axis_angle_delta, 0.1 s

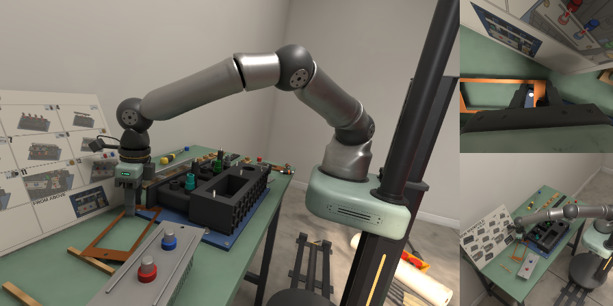R 522 469 16, 2 0 -100, 46 -89 1, 38. Base. Camera 136 852 311, 35 -90 -26, -91 -39 12

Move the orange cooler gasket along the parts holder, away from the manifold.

position: 1.0 0.8 0.1; rotation: 0.62 -0.78 0.04 2.2; gripper: 0.0
